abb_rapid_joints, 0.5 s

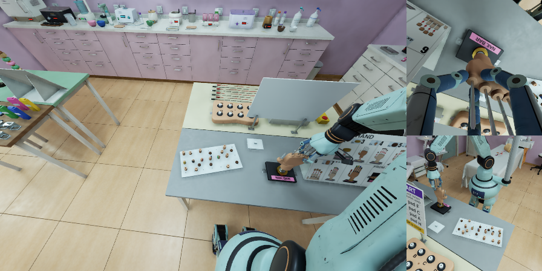R joints 32 21 110 8 45 -126, 376 -231 205, 0 4 -100, 3 100 4, 24, tips 0 -19 145, 18 10 146, -18 10 146. Torso joints 282. Base. Camera 45 216 763, 59 5 -81, 9 -100 0
MoveAbsJ [32.0,20.7,110.1,8.4,44.5,-126.4], vmax, fine, tool0;
g_MoveTo 24.1;
Set_thumb [0.0,-18.9,145.3];
Set_index [18.1,9.7,145.6];
Set_middle [-17.8,10.5,145.7];
Set_torso [281.9];
Set_base [0.0,0.0,0.0];

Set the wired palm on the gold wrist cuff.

MoveAbsJ [32.1,21.3,110.3,8.5,43.7,-126.1], vmax, fine, tool0;
g_MoveTo 9.2;
Set_thumb [0.0,-1.5,136.6];
Set_index [-7.9,-2.3,129.6];
Set_middle [7.5,-2.9,130.2];
Set_base [-0.1,0.1,0.0];
